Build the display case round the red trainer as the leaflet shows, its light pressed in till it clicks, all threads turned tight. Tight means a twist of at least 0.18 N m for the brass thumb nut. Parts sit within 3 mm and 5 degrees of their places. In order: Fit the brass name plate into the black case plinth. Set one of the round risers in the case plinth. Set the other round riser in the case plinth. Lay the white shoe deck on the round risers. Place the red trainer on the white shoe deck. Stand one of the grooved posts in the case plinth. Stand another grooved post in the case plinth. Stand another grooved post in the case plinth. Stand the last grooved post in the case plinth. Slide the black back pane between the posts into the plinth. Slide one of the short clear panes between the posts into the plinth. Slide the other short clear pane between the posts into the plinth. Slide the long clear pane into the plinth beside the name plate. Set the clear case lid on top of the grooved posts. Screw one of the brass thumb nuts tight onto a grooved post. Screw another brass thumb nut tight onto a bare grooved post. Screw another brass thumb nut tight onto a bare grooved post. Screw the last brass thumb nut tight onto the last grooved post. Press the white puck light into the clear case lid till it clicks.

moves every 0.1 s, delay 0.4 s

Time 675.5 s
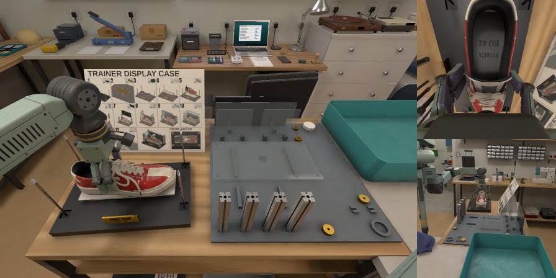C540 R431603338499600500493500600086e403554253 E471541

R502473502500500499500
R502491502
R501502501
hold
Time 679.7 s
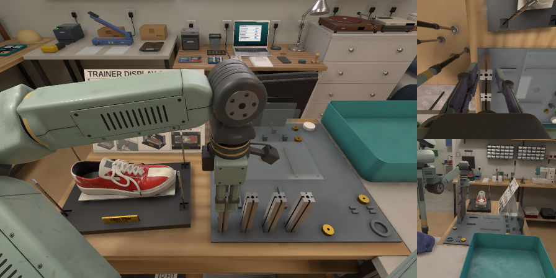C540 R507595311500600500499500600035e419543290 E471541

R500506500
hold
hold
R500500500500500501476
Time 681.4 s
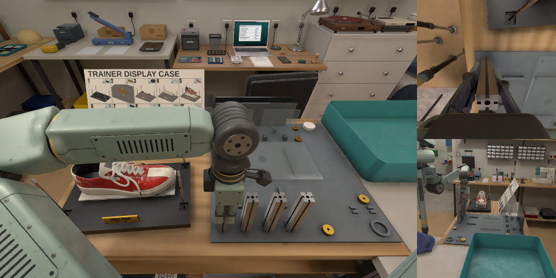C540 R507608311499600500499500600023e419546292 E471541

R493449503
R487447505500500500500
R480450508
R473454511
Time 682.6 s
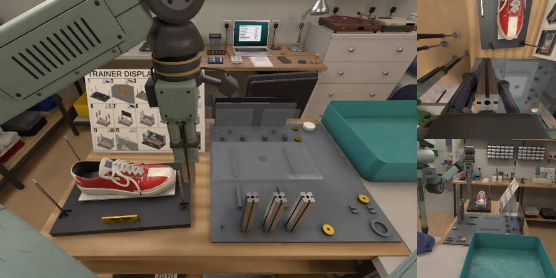C540 R482561320500600500499500600023e413539274 E471541

R448500521500499501500e497499486
R448500521500499501500e499495487
R449501521e500496491
R448501521501499501500e499502499
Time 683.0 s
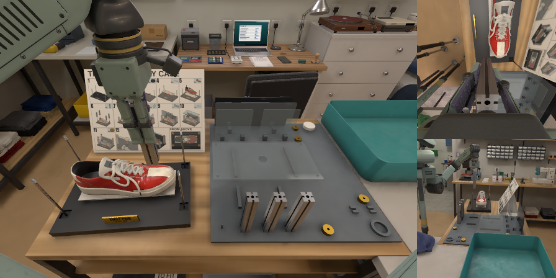C540 R464559328500600500497500600023e411538266 E471541

R447501521501498501500e498506505
R448501521e499506509
R450501521e501504512
R448501521500499501500e504501515
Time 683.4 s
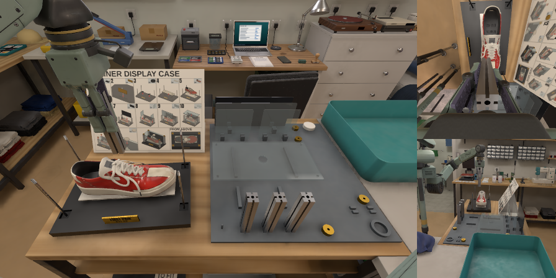C540 R439559337500600500496500600023e410538262 E471541

R448501521e506498517
R449501521e508497520
R455502519501499501500
R462504516
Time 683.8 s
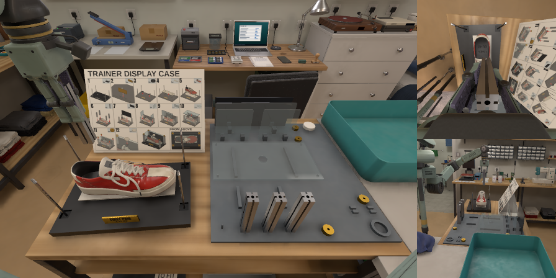C540 R417559346501600500495500600023e411539267 E471541

R476507510
R489509505
R497507502
hold
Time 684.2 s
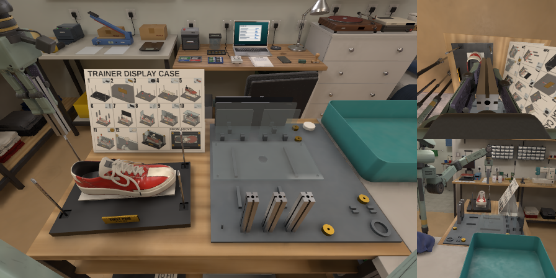C540 R399559353501600500493500600023e413539273 E471541

hold
hold
hold
hold
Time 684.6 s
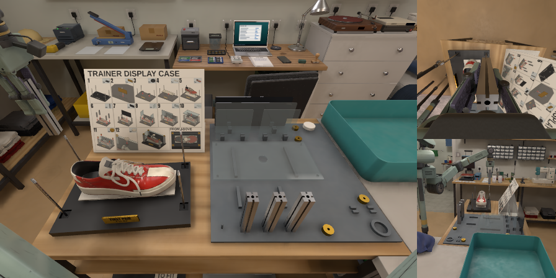C540 R393562355500600501493499600023e414540276 E471541

hold
R506500500500500501500
R512502500
R511503500500499501500
R506503500
R503502500
hold
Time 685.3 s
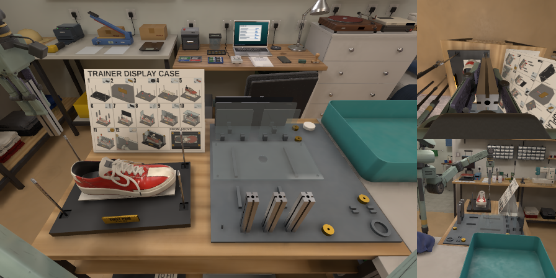C540 R394562355500600500493499600023e413540276 E471541

hold
hold
R499500500
R499500501
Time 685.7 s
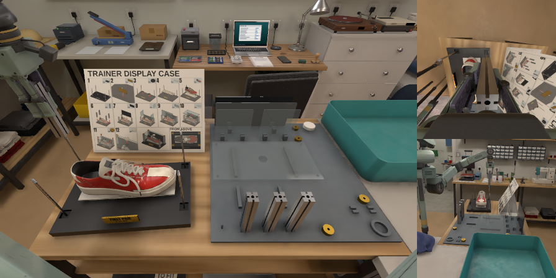C540 R397564355499600500492499600023e413541275 E471541

R500502501
R500503501
R500504500
R500504500
R500504500
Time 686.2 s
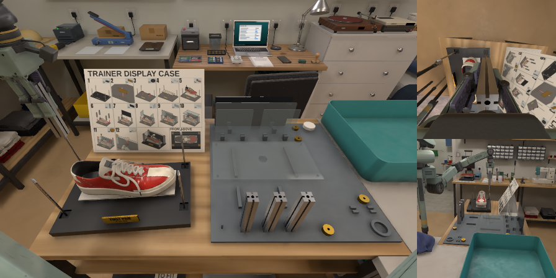C540 R397564356499600500492499600023e412541275 E471541

hold
hold
hold
R501510500
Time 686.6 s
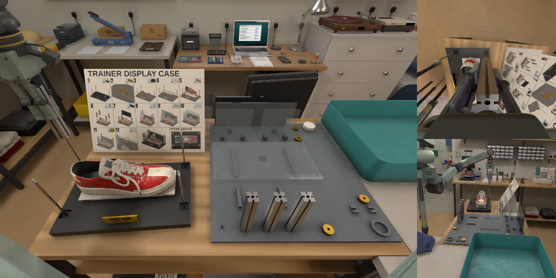C540 R397566356499600500492499600023e412542274 E471541

R501523500
R500537500
R499543500
R500547500
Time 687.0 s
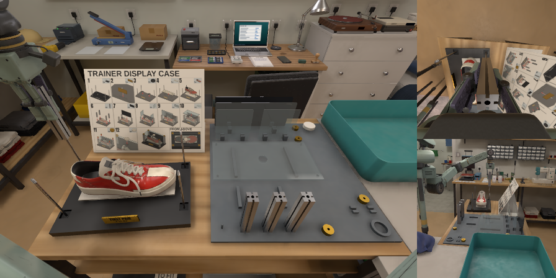C540 R397567356499600500492499600023e411543274 E471541

R501546501e493512489
R501545501e495508490
R500537501
R500528501
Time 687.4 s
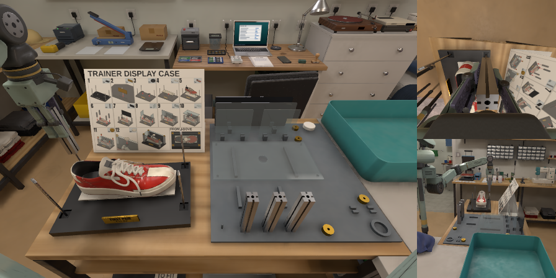C540 R397585356499600500492499600023e407552270 E471541

R500518501
R500511501
R500508501
R500505501
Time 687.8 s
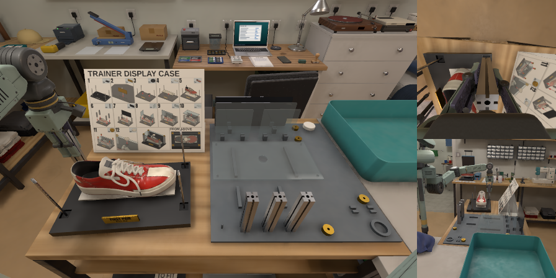C540 R397602356499600501492499600023e404556266 E471541

hold
hold
R500500501501500500510
hold
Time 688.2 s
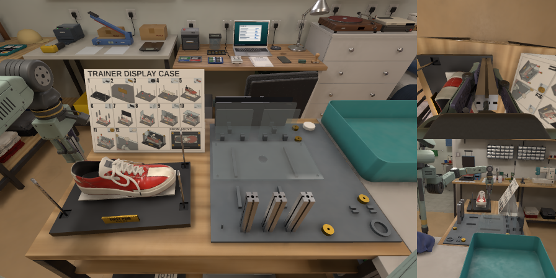C540 R397605356499600500492500600023e404558267 E471541

hold
hold
R500493499
R500481499
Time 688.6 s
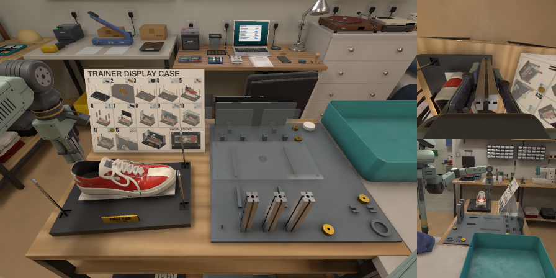C540 R397605356499600501492499600027e404558266 E471541

R500467500
R500455500
R504450499
R512450496
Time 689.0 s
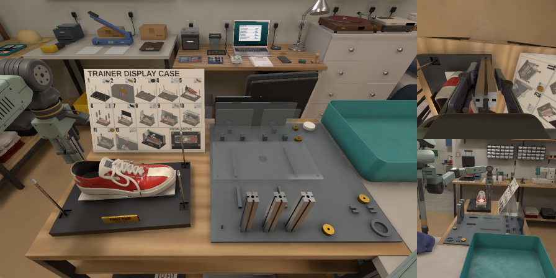C540 R397602356499600501492499600033e404556266 E471541

R525462490499501500510
R540481485
R550495482
R553500481
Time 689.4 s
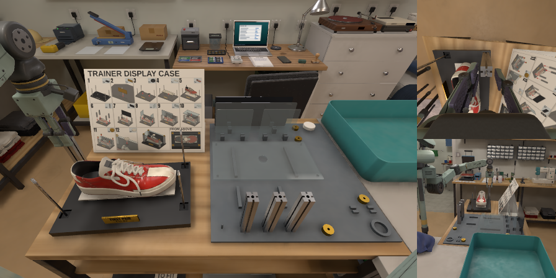C540 R399582355499600501492499600033e408547268 E471541

R554500480500501499500
R555501480
R554501480499501499500
R555501480499501499500
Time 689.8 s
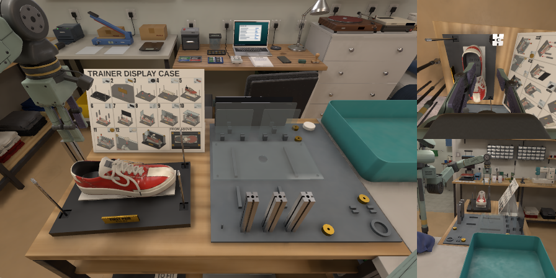C540 R416577349498600501493499600043e408543264 E471541

R553500481
R553500480500501499500
R555501480
R556501480499501498500e503500516
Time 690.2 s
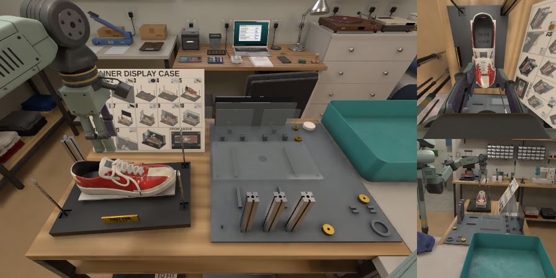C540 R442577340498600501495499600043e409539259 E471541

R555501480499501498500e504501521
R553501481e505502525
R554500480499501499500e508501530
R555501480e511502536
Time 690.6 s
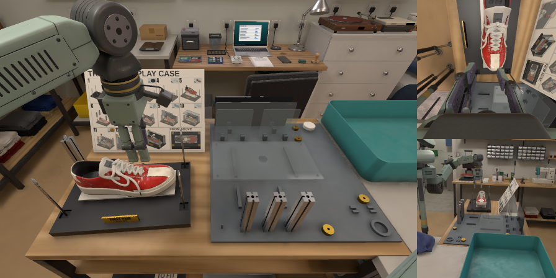C540 R461577333498600501496499600043e411536259 E471541

R555501481500501499500e515499538
R555501481500501499500e520499541
R554500481e524499544
R555501480499501499500e530501548
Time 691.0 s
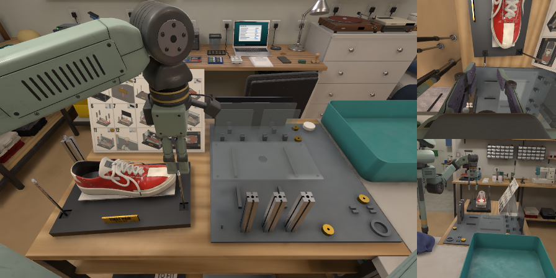C540 R484577324499600500497500600043e413536270 E471541

R548506483e529505544
R538516486499501499500e525512539
R524521491e515512526
R512519496
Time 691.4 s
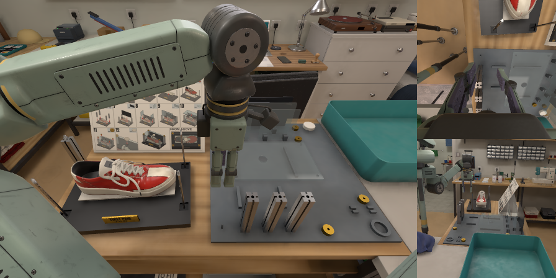C540 R510577315499600500498500600043e425535292 E471541

R504512499
hold
hold
hold
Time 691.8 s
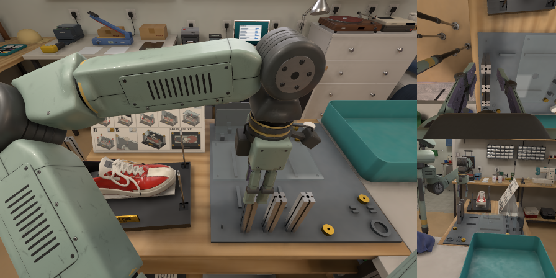C541 R521583311499600500499500600043e433537303 E471541

R500500500
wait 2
R500510500500500500492
R500522500
R500531500
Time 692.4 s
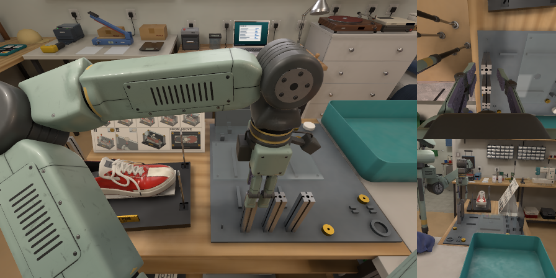C540 R522585311500600500499500600043e433538304 E471541

R501534500
R500534500
R500531500
R500522500
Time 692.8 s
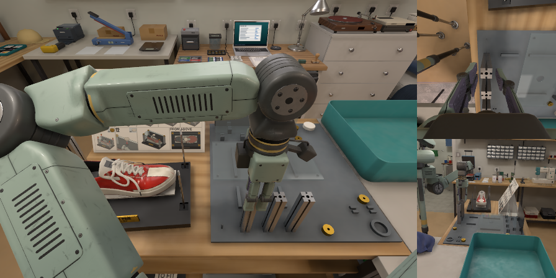C540 R522592311500600500499500600035e432540304 E471541

R500513500
R500506500
R500501500501500500500
hold
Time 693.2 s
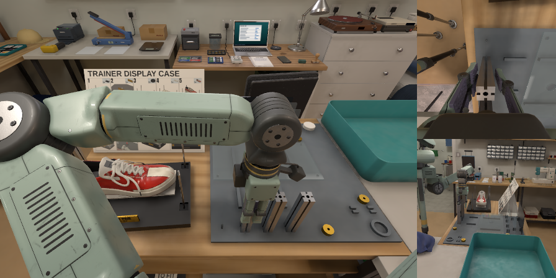C540 R522606311500600499499500600035e432545307 E471541

R500500500500500500476
hold
hold
hold
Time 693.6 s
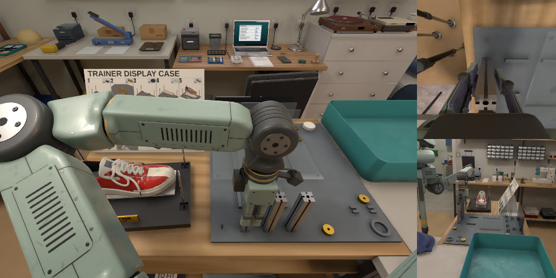C540 R522608311500600500499500600035e432546307 E471541

hold
hold
hold
hold
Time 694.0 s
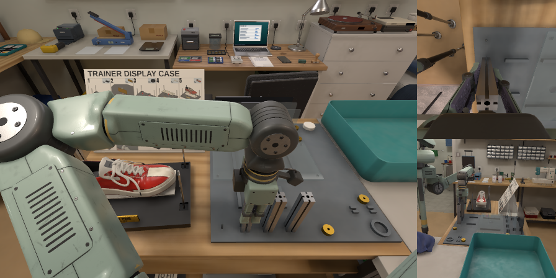C540 R522608311500600500499500600024e432546307 E471541

hold
hold
R500487500
R500474500
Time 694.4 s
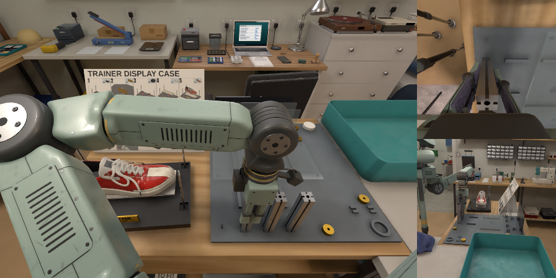C540 R522608311500600500499500600023e432546307 E471541

R499461500
R499451501
R498446502500500500500
R496445503
R493445505
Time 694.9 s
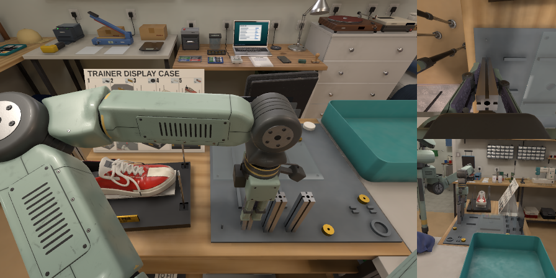C540 R522602311500600500499500600023e432544306 E471541

R489448508
R480455516
R470467523
R460482525500499500500
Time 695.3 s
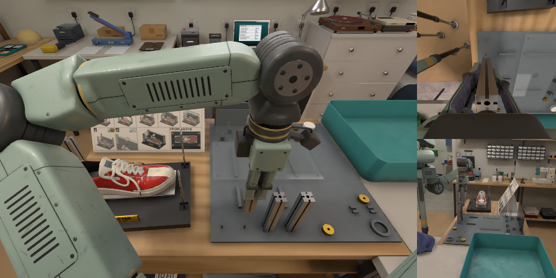C540 R521580312500600500499500600023e432537302 E471541

R452494524
R447500519e471512472
R445501513500499501500e472501459
R444500508501498501500e474498453
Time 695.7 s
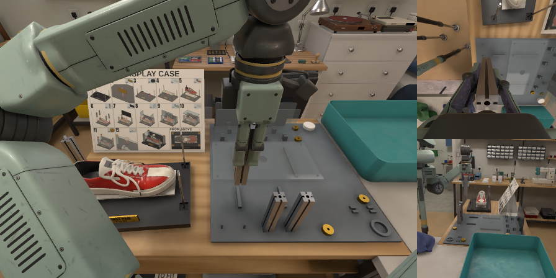C540 R513562318500600500500500600023e431534298 E471541

R444500505e478498453
R443501503500499501500e482496451
R443500500e485498455
R445500498500499500500e488500458
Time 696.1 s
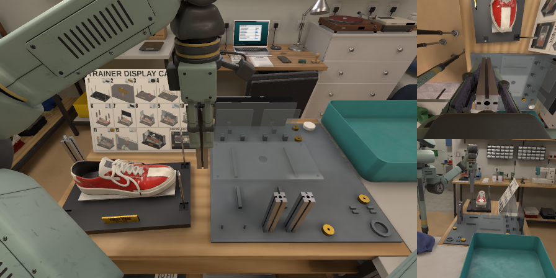C541 R491560326501600500498500600023e420539287 E471541

R444500497e491501460
R444500497500499501500e495498462
R444500496500499501500e497498466
R444499494e496502471
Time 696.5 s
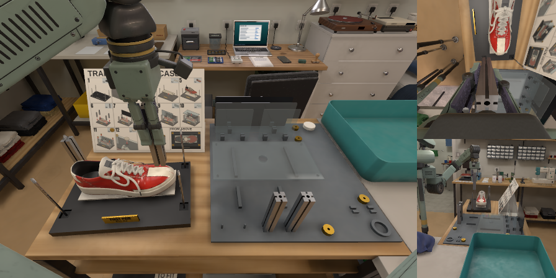C540 R464560327500600500497500600023e410539263 E471541

R445500493500499501500e500498472
R446500493500499501500e501499476
R445500492500499501500e499503482
R445500492e502497483
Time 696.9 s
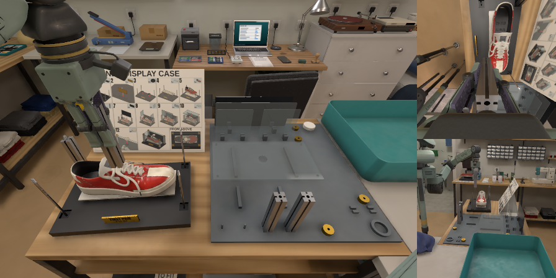C540 R443560325501600500495500600023e408539252 E471541

R447500492500499501500e503495486
R453499492e501500492
R459501494500499501500
R472504496500499500500
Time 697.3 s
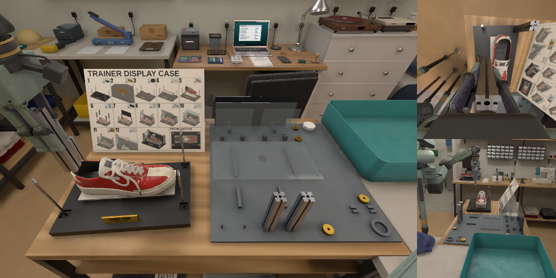C540 R417560321501600500494500600023e408539240 E471541

R486505499
R495503500
hold
hold
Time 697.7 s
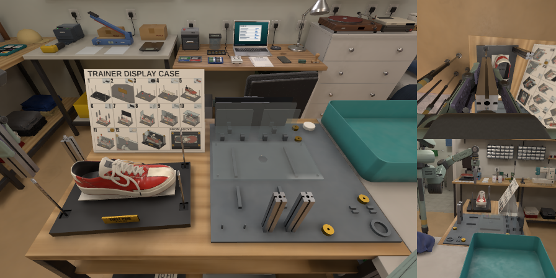C540 R398561318501600500493500600023e408540238 E471541

hold
hold
hold
hold
R507501501501500501500
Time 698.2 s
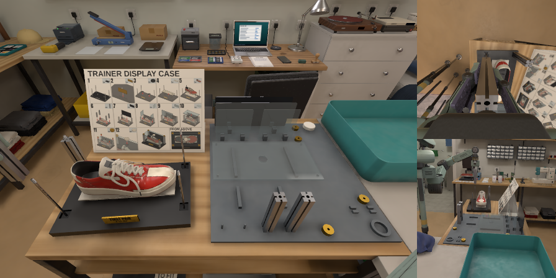C540 R395562318501600500493500600023e408540237 E471541

R513502501
R512503500
R506503500500500500500
R502503500
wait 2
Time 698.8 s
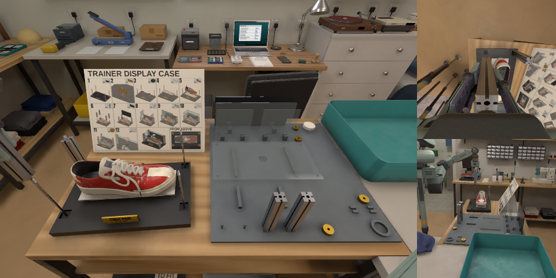C540 R399563318499600501493499600023e408541237 E471541

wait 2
R500500500
R500501500
R500503500
R500504500
R500505500
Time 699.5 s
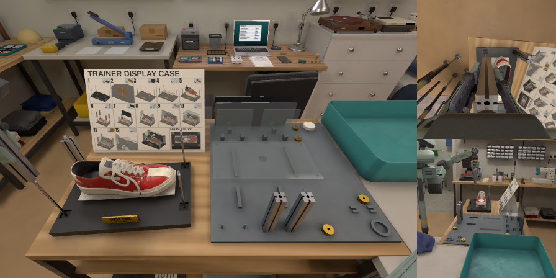C540 R400564318499600501493499600023e408541236 E471541

R500504500
hold
hold
hold
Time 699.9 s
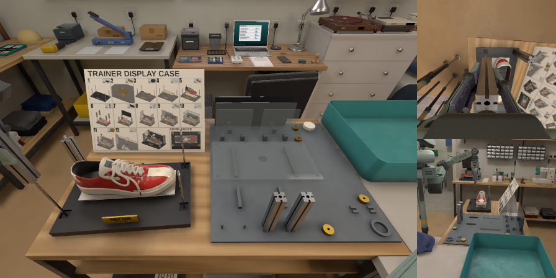C540 R400566318499600501493499600023e407542236 E471541

R501510500
R501523500
R500537501e498509489
R500543501e500505487
R500546500e497513488
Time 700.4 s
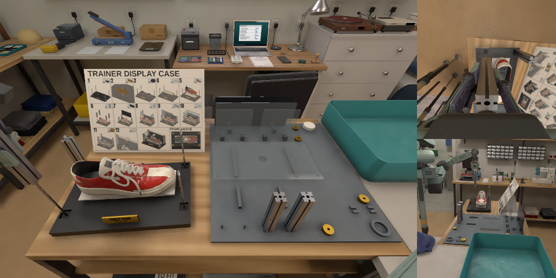C540 R400566318499600501493499600023e407543235 E471541

R501547501e494520492
R501545501e494521494
R501538501
R501528501
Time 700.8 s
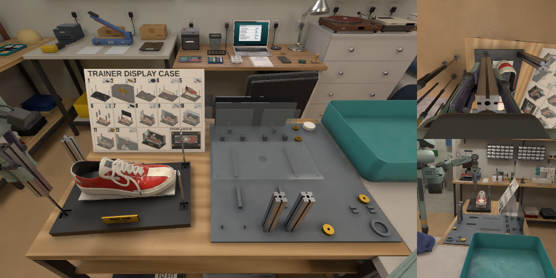C540 R400580318499600501493499600023e406546232 E471541

R501518501
R501511501
R501508501
R501505501
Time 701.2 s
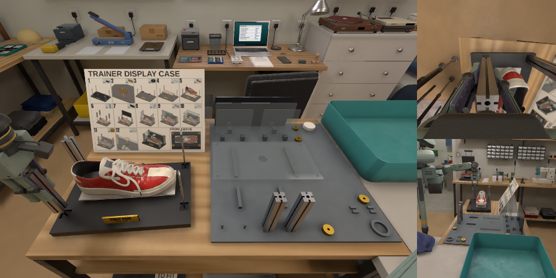C540 R400599318500600501493499600023e404554229 E471541

hold
hold
R501499501501500500510
hold
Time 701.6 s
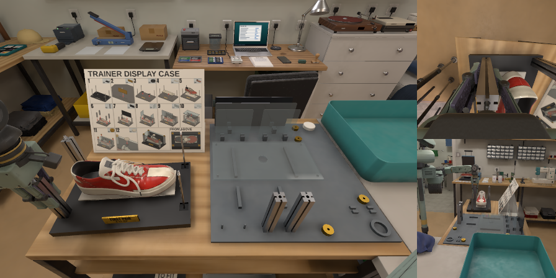C540 R400605318499600500493499600023e403557228 E471541

hold
hold
R499498500
R500488500
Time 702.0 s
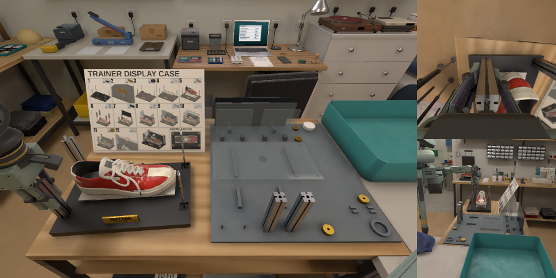C540 R400606318499600501493499600029e403557228 E471541

R500475500
R500462500
R501452500
R507450501
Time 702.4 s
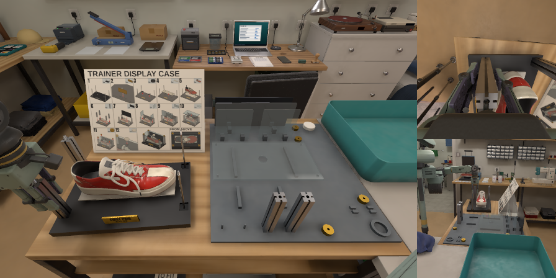C540 R400605318499600501493499600033e403557228 E471541

R516453502499500500510
R532470505
R547488508500501500500
R555498509
